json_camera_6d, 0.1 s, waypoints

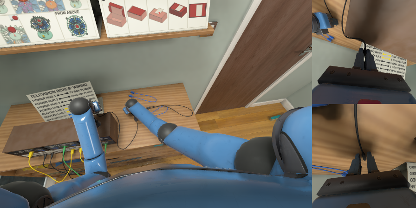R -207 49 975, -28 20 94, -76 55 -34, 21. L -351 41 733, -18 14 97, -91 36 -22, 9. Base. Camera 873, 0 -53 -85
{"right": {"position": [-0.207, 0.049, 0.975], "rotation": [0.582, 0.813, 0.001, -0.764, 0.547, -0.342], "gripper": 0.021}, "left": {"position": [-0.351, 0.041, 0.733], "rotation": [0.381, 0.922, -0.060, -0.906, 0.360, -0.221], "gripper": 0.009}, "base": [0.000, 0.000, 0.000]}

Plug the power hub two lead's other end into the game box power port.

{"right": {"position": [-0.207, 0.048, 0.975], "rotation": [0.582, 0.813, 0.000, -0.764, 0.547, -0.342], "gripper": 0.000}, "left": {"position": [-0.351, 0.041, 0.733], "rotation": [0.383, 0.922, -0.063, -0.905, 0.361, -0.225], "gripper": 0.000}, "base": [0.000, 0.000, 0.000]}
